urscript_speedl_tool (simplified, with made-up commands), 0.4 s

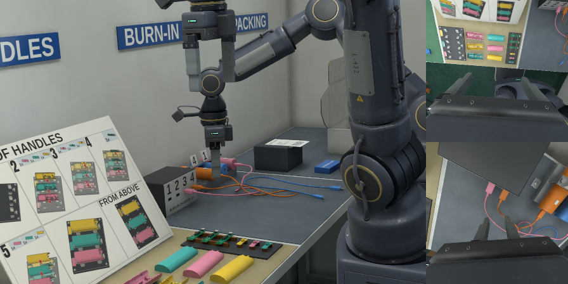R -15 401 1493, 0 100 0, -3 0 100, 34. L -8 128 1102, 0 100 0, 50 0 87, 110. Base. Camera 488, -1 21 98, 100 6 0

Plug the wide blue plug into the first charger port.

right: speedl(in_tool([-0.150, 0.023, 0.007, -0.01, -0.01, -1.29]), a=5)
right: rq_move(177)
left: speedl(in_tool([0.000, 0.001, 0.000, 0.00, 0.00, 0.00]), a=5)
left: rq_move(0)
set_base([0.000, 0.000, 0.000])
